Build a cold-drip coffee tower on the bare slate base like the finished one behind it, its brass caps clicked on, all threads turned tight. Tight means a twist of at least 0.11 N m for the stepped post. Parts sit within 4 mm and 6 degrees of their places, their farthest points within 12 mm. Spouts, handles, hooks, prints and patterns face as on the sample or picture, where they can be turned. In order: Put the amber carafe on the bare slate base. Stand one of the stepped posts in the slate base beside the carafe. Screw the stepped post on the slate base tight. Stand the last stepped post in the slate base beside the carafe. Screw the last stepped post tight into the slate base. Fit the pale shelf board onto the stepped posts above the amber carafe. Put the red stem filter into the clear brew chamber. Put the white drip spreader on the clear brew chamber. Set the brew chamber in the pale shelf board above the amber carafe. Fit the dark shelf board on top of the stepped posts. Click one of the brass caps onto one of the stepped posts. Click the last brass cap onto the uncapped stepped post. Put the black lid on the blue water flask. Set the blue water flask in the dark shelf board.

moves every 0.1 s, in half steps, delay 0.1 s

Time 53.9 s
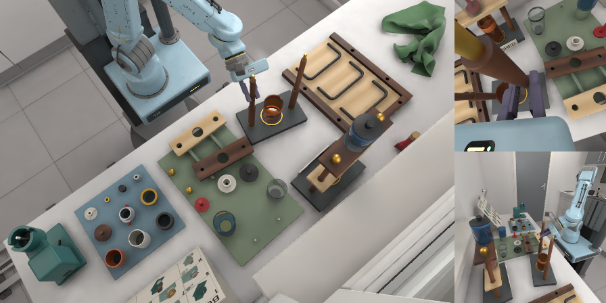C569 R503713372533555423408500461017e426633425

hold
R498500499
R495500497
R491500496
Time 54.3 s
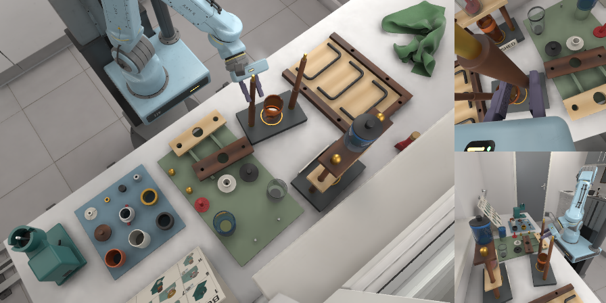C569 R502713372533555423408500461028e425633425

R493500497
hold
hold
hold
R498476499507504503503
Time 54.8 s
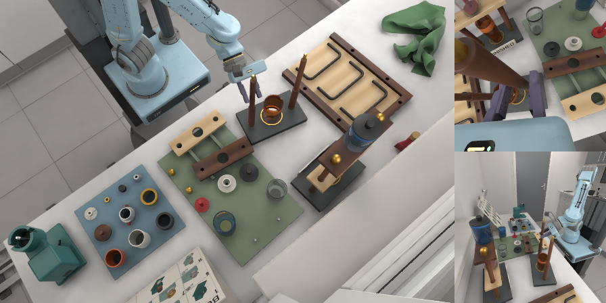C569 R501713371533555423408500461028e425632426

R496452500514510507500
R493444501521516508500
R497452501527518509500
R499452502531520508500
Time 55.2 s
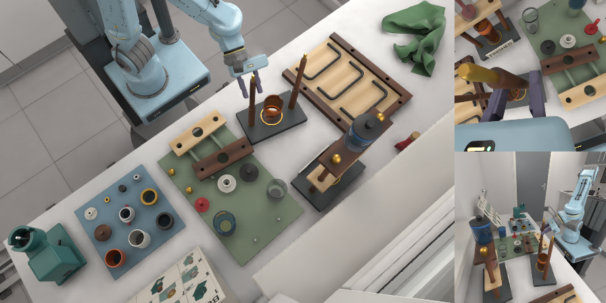C569 R500705371525563427405500467031e421632428

R498450504533520509500
R498466504536514513500
R498490504536506517500
R499502502535500519500
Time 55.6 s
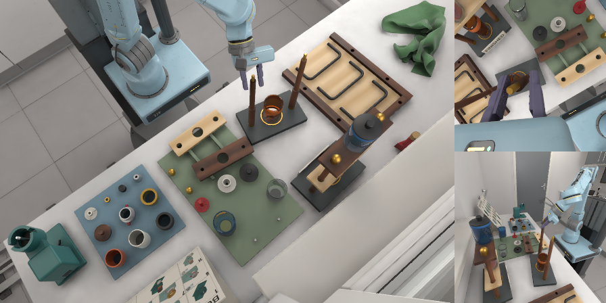C569 R500695372510583445402499480031e422632425

R499506502534498516500
R497506501534498512500
R498506504536496508500
R498506504537496507500
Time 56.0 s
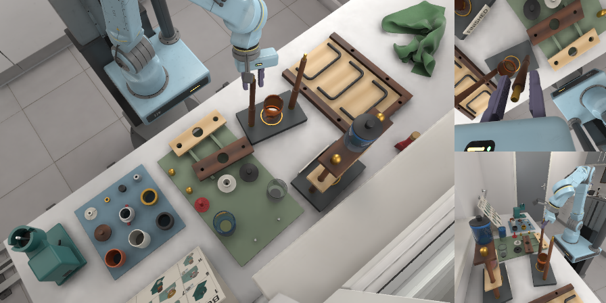C569 R500696373501594466403493478031e426633421

R500506504536496504500
R501506503533494500500
R501506503528490498500
R501504503519492498500
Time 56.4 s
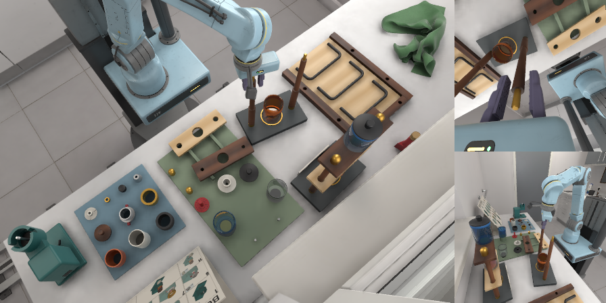C569 R500697374500600492404497473031e430635415

hold
hold
R505500503
R512500503500500500469
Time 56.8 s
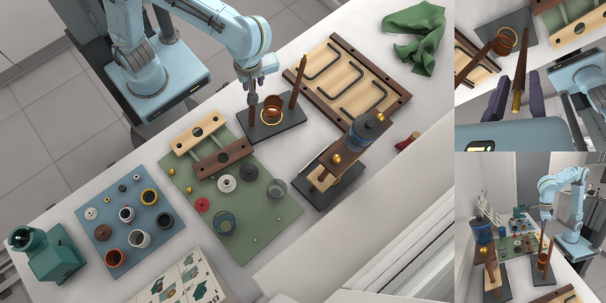C569 R500698374501600500405501469031e430635413

R510500503
R504500502
hold
hold
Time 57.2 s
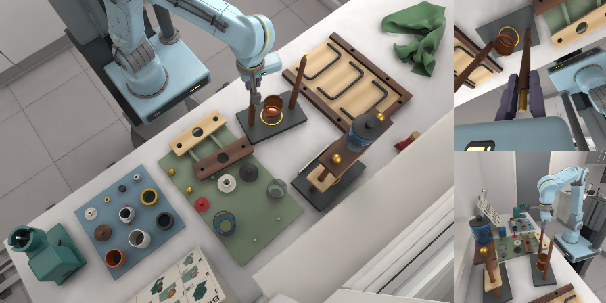C569 R502698374501600500405501469015e431636413

hold
R500500500500508500500
R499504502500542500500
R499506506500580500500
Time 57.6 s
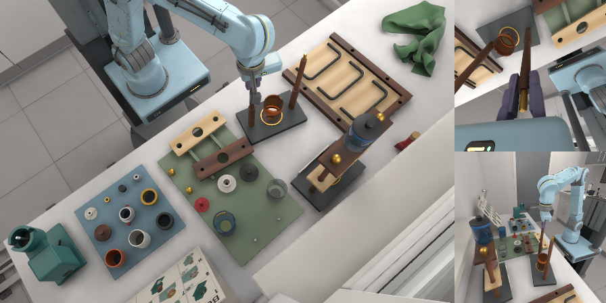C569 R502698375501600500404501471015e431636413

R501506507500596500500
R501506507500600500500
R504506506500600500500
R505506504500600500500
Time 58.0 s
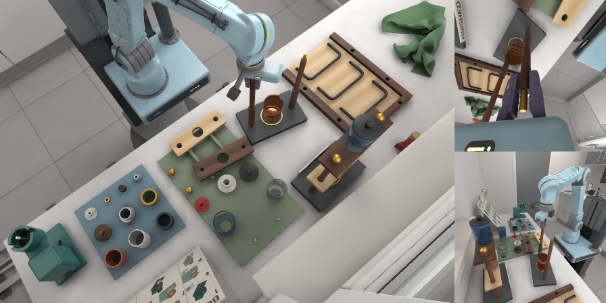C569 R502698376501600500410501544015e432635415

R505506504500602500500
R506506505500604500500
R507506503500602500500
R506506501501600498500
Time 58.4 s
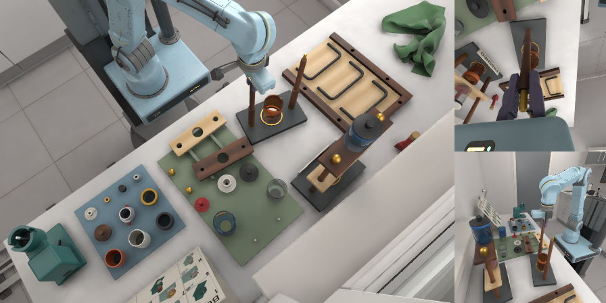C569 R503698377500600500457500590015e433636416

R507506499501602498500
R508506497500602500500
R508506497500602500500
R506506496501600498500
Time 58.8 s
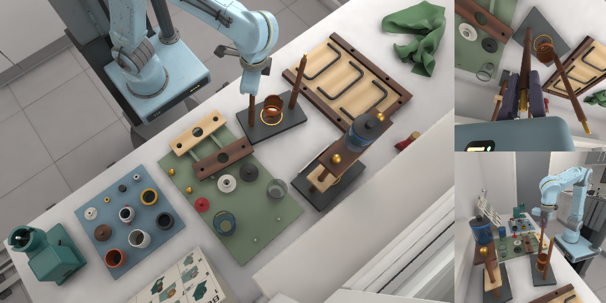C569 R504698377500600500538500592015e435636417

R505506494501604498500
R505506494500606500500
R503504493500604500500
R502504492500608500500
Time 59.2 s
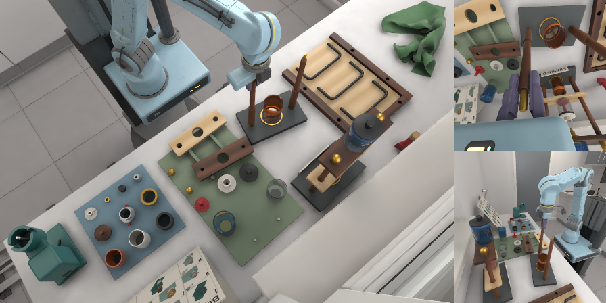C569 R505698376500600500587499548015e437636418

R502504492500608500500
R500504491500604500500
R497504492500604500500
R496504494500606500500
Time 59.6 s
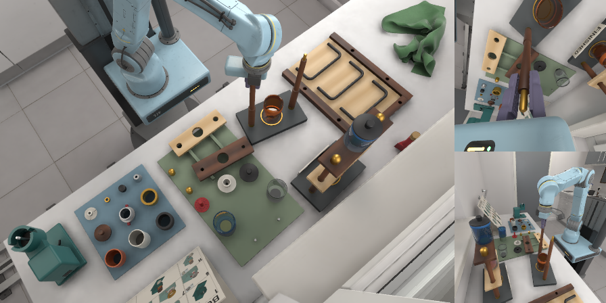C569 R506698375501600500596500472015e438637419

R495504493500608500500
R494504495500608500500
R493504497500606500500
R493504497500608500500
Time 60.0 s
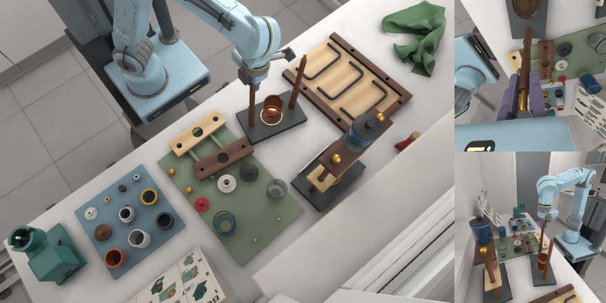C569 R505698373501600500538500407015e440637421

R492504498500606500500
R493504501500604500500
R493504501500604500500
R494504504500602500500
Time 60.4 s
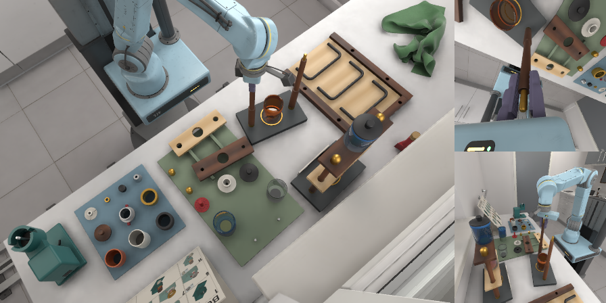C569 R503698373501600501461501408015e440637423

R496504505500590500500
R496504503500550500500
hold
hold
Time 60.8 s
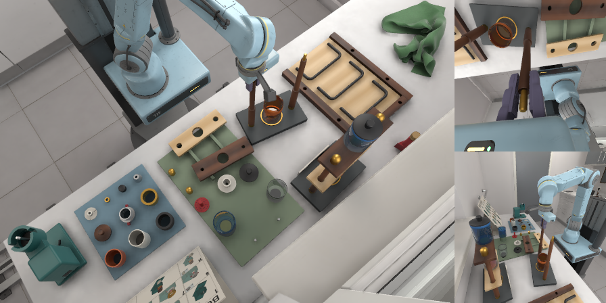C569 R502698374501600501421501439015e440637425

R500504500500500500513
hold
hold
hold
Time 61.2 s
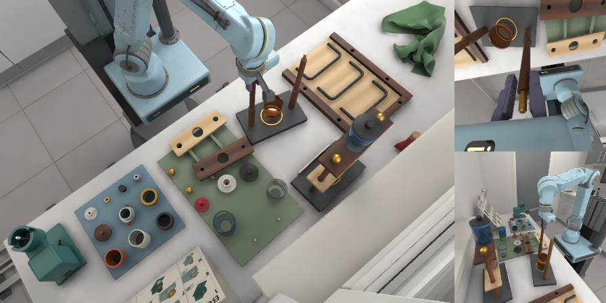C569 R502698374501600501420501439028e440637425

hold
R500498496500472500500
R500498491500432500500
R502498487500408500500
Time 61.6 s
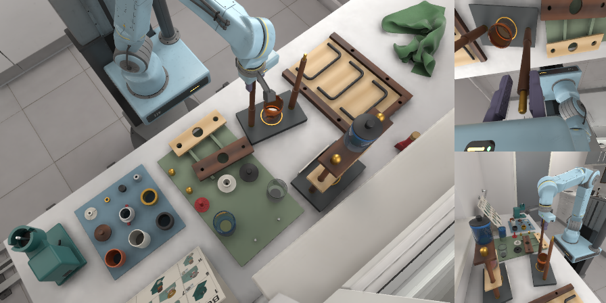C569 R502698374501600501426501433028e440637424

R506498492500400500500
R511500496500398500500
R512500499500394500500
R511500501500394500500
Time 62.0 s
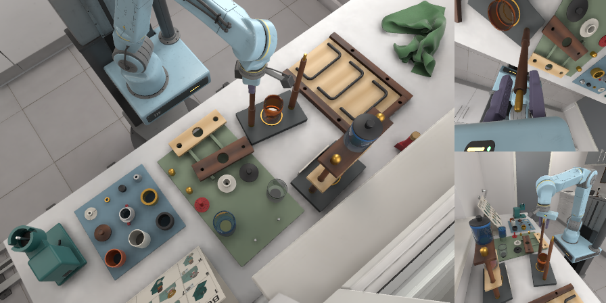C569 R503698372501600500489501401028e440637421

R512500503500396500500
R511500505500392500500
R507500508500394500500
R506500510500394500500
